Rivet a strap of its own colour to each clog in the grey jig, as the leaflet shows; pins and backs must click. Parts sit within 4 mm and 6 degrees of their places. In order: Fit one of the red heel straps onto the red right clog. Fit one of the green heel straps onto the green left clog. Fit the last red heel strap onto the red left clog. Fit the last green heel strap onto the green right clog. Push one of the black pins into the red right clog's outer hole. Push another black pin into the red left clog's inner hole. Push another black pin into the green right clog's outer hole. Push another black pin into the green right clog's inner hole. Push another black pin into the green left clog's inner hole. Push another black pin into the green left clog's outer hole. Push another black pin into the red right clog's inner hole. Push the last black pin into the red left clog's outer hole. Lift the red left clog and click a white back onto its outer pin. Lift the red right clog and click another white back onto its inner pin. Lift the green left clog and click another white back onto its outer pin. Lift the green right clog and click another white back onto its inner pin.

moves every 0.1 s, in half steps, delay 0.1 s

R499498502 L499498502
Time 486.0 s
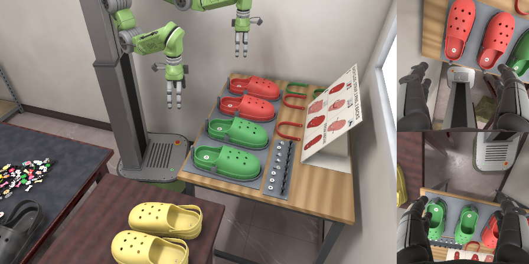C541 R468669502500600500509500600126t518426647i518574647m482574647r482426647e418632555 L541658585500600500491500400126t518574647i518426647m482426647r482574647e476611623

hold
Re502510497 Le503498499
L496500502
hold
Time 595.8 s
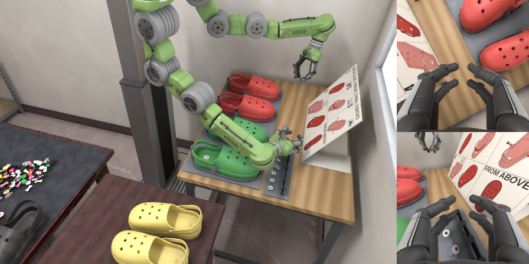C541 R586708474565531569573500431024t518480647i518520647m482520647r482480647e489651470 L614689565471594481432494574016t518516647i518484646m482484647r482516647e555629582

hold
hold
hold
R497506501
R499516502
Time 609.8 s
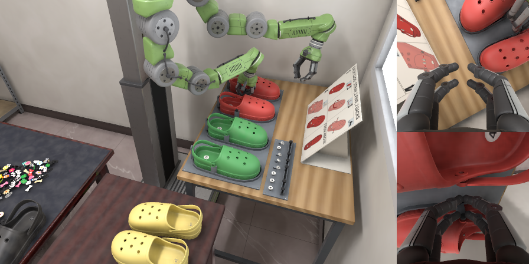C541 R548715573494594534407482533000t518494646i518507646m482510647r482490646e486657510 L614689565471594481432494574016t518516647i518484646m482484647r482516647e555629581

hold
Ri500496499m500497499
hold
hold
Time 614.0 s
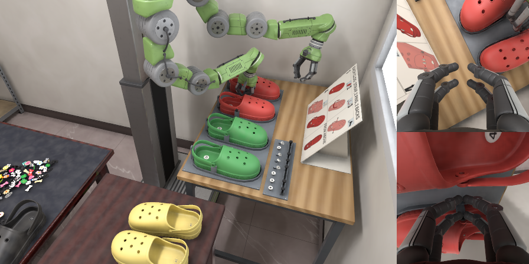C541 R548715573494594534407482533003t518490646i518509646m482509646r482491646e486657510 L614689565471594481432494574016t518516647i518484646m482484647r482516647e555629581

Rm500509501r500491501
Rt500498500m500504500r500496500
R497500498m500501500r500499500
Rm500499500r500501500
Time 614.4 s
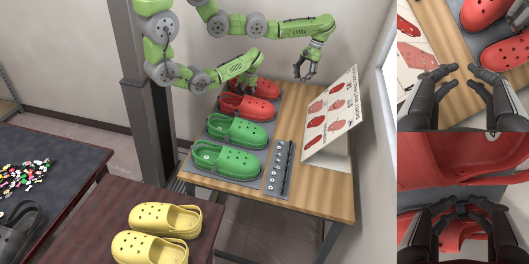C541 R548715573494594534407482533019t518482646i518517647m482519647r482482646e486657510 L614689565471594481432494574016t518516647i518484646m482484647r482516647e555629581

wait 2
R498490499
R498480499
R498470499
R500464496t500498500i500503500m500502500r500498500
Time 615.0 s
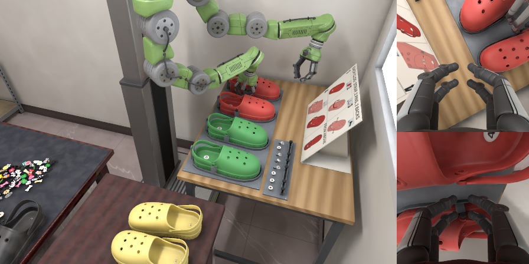C541 R548713573494594534407482533019t518482646i518517647m482518647r482482647e486657510 L614689565471594481432494574016t518516647i518484646m482484647r482516647e555629581

R503458483498500499500
R510454467495500497500i500502500
R519452444489500496500
R527454421484502495500r500499500
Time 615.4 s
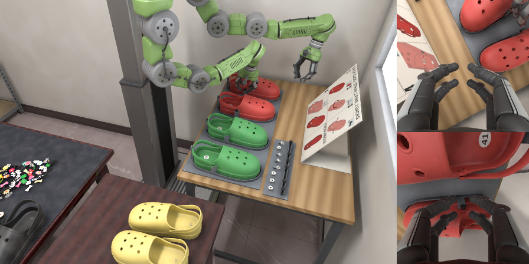C541 R549704570496594533407484533023t518481646i518520647m482519647r482481647e486655509 L614689565471594481432494574016t518516647i518484646m482484647r482516647e555629581

R532460401480502495500
R534464386475500495500
R530474376471498495500
R526482372468498495500
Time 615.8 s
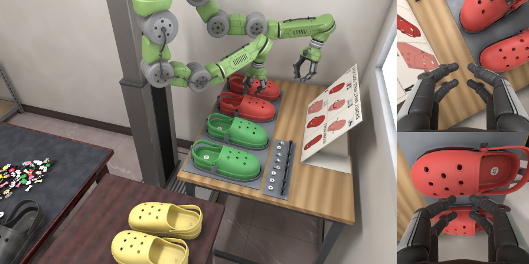C541 R557696549500598520407492536023t518480646i518520647m482520647r482480647e488651506 L614689565471594481432494574016t518516647i518484646m482484647r482516647e555629581

R519492370464498498500
R515498370463496500500
R511508370462494499500
R506514370461494500500
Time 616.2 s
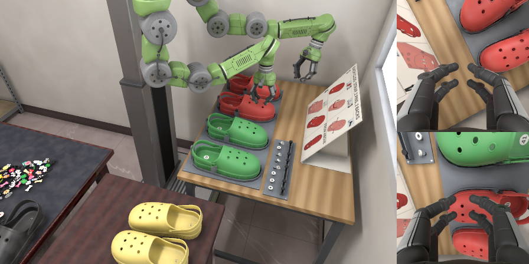C541 R562694522502600496406503535023t518480646i518520647m482520647r482480647e489649502 L614689565471594481432494574016t518516647i518484646m482484647r482516647e555629581

R502520369457492503500
R502522369456490505500
R499526370456488505500
R498528372453488505500
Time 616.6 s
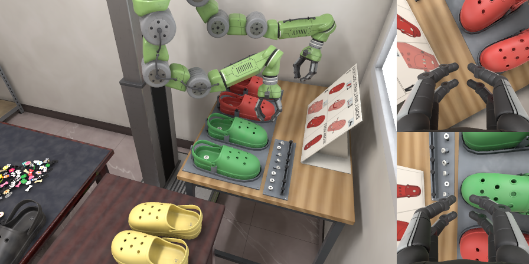C541 R563697493501595468404510527023t518480646i518520647m482520647r482480647e488654498 L614689565471594481432494574016t518516647i518484646m482484647r482516647e555629581

R498528372452488507500
R499528370451486509500
R499526370448484509500
R501526371448484509500
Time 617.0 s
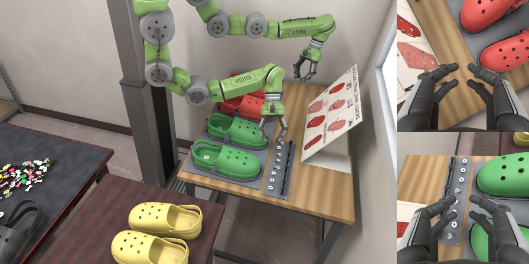C541 R564703465500579439402512515023t518480646i518520647m482520647r482480647e487661495 L614689565471594481432494574016t518516647i518484646m482484647r482516647e555629581

R503522370447482511500
R506518374449482512500
R508512387453484510500
R508508406460486509500
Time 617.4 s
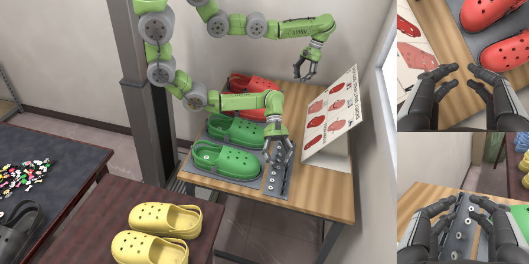C541 R565707437503553415400506500023t518480646i518520647m482520647r482480647e486665492 L614689565471594481432494574016t518516647i518484646m482484647r482516647e555630581

R507506432471488506500
R503502455479492504500
R500500479
R499500495
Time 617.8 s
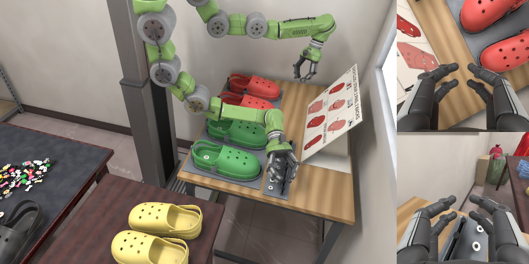C541 R567707421507533406400500493023t518480646i518520647m482520647r482480647e488666489 L614689565471594481432494574016t518516647i518484646m482484647r482516647e555630581

R498500499500498500500
hold
hold
R500506500
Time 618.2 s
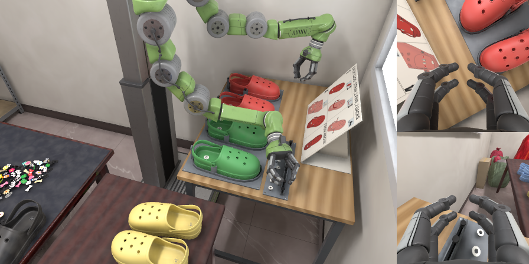C541 R567708421508532405400499492023t518480646i518520647m482520647r482480647e488666488 L614689565471594481432494574016t518516647i518484646m482484647r482516647e555629581

R499516502499500497500
R499522502
R497524501
R497520501
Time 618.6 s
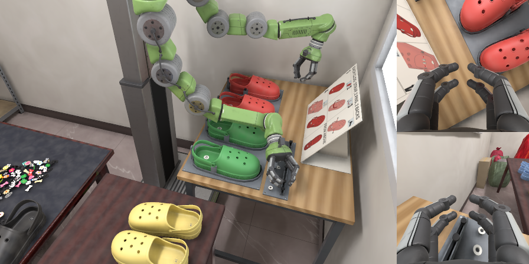C541 R567711421508531405400500492023t518480646i518520647m482520647r482480647e489666488 L614689565471594481432494574016t518516647i518484646m482484647r482516647e555629581

R497516501
R498510499
R498506499
hold
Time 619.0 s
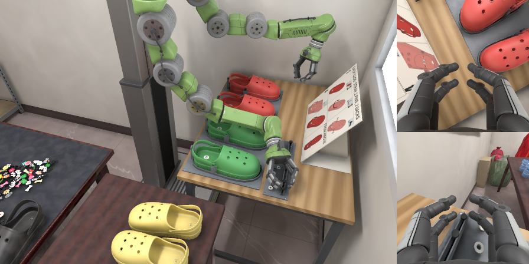C541 R567714421508531405400500492023t518480646i518520647m482520647r482480647e490666488 L614689565471594481432494574016t518516647i518484646m482484647r482516647e555629581

hold
Rt500502500i500497500m500497500r500503500
R497500501t500504500i500495500m500495500r500505500
Rt500504500i500495500m500495500r500505500
Rt500504500i500495500m500495500r500505500
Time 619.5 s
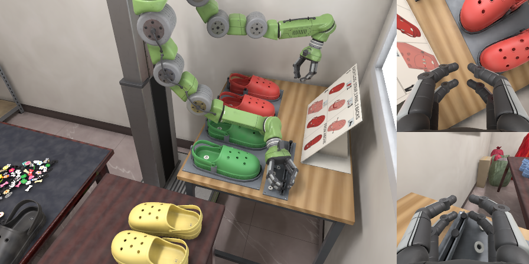C541 R567715421508531405400500492020t518482646i518518647m482518647r482482647e491666488 L614689565471594481432494574016t518516647i518484646m482484647r482516647e555629581

R498498499t500504500i500495500m500494500r500505500
Rt500504500i500495500r500505500
Rt500504501i500495500m500499500r500505500
Rt500504500i500495500m500500499r500501500
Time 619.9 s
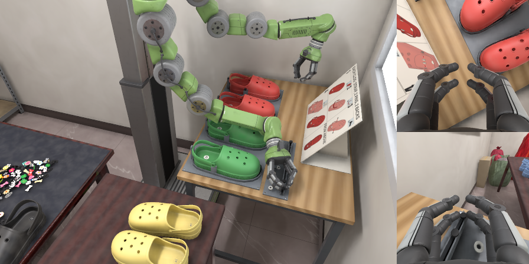C541 R567715421508531405400500492009t518487646i518512647m482513647r482487647e491666488 L614689565471594481432494574016t518516647i518484646m482484647r482516647e555629581

Rt500505500i500495500
Rt500506500i500494500
Rt500505500
Rt500501499i500496498m500494498r500506498
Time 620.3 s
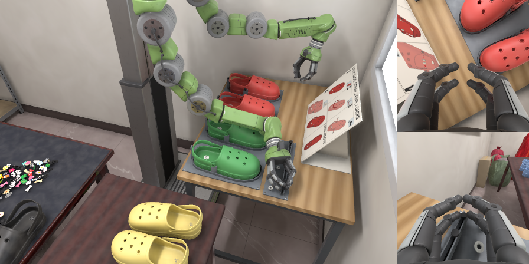C541 R567715421508531405400500492000t518492647i518507647m482515647r482487647e491666488 L614689565471594481432494574016t518516647i518484646m482484647r482516647e555629581

Rt500502498i500495497m500493498r500507498
hold
Rr500506498
Rt500502499
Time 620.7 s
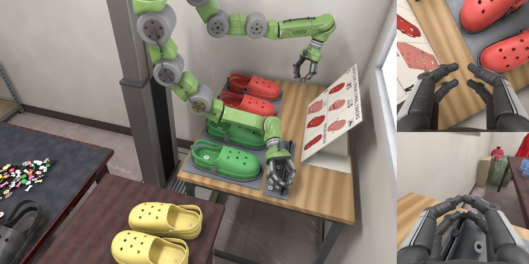C541 R567715421508531405400500492000t518493646i518506646m482513647r482488647e491666488 L614689565471594481432494574016t518516647i518484646m482484647r482516647e555629581

hold
hold
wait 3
R498490499
R498480499
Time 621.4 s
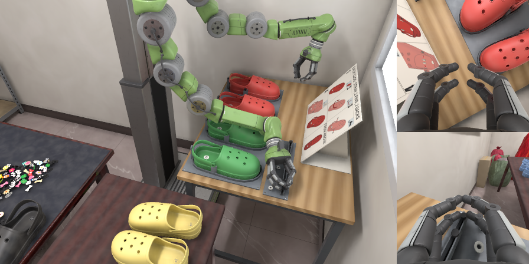C541 R567715421508531405400500492000t518493646i518506646m482513647r482488647e491666488 L614689565471594481432494574016t518516647i518484646m482484647r482516647e555629581

R497472501
R496466500
R491460504504500500500
R486456508512502500500
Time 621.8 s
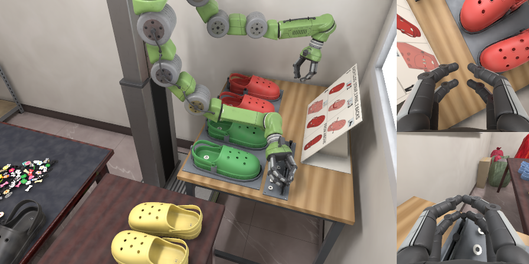C541 R567709421508532405400500492000t518493646i518506646m482513647r482488647e489666488 L614689565471594481432494574016t518516647i518484646m482484647r482516647e555629581

R477458512524506498500e476502502
R466462515534510497500e478502499
R457470514546514496500
R453478510556518495500
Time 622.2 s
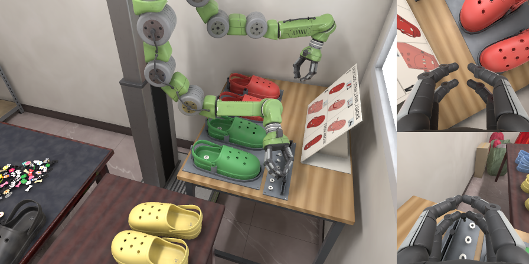C541 R561701424504550413400503497000t518493646i518506646m482513647r482488647e482667489 L614689565471594481432494574016t518516647i518484646m482484647r482516647e555630581

R452484503561520494500
R455490497561520494500
R457496491562522492500
R458498485563522490500
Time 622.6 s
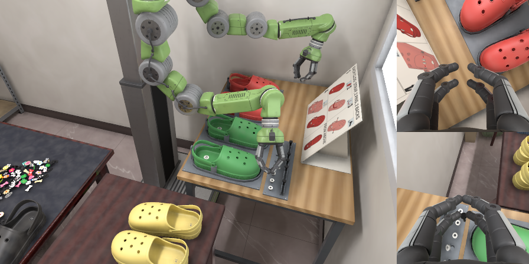C541 R552699425498582443401506512000t518493646i518506646m482513647r482488647e480663485 L614689565471594481432494574016t518516647i518484646m482484647r482516647e555630581

R457498482563520490500
R455500481563516490500
R455500486563514490500
R456498488562512489500
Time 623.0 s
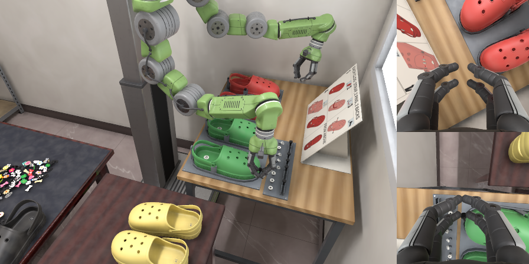C541 R543700423499599485404503527000t518493646i518506646m482513647r482488647e482657476 L614689565471594481432494574016t518516647i518484646m482484647r482516647e555630581

R458496492554510490500
R465498496546506492500
R475498499534502494500
R483496502524502495500
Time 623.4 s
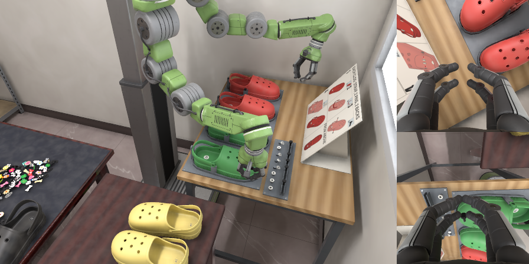C541 R535699422506597523406498533000t518493646i518506646m482513647r482488647e481650467 L614689565471594481432494574016t518516647i518484646m482484647r482516647e555630581

hold
R496498502
hold
hold
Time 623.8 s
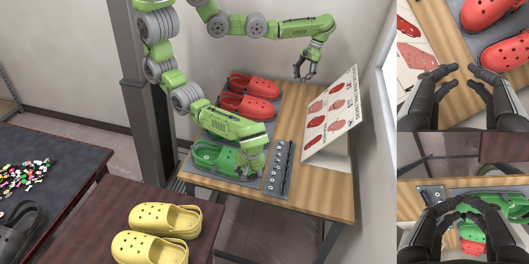C541 R534699423508595530406497534000t518493646i518506646m482513647r482488647e480647464 L614689565471594481432494574016t518516647i518484646m482484647r482516647e555630581

hold
hold
B496500500
B485500500
B469499500
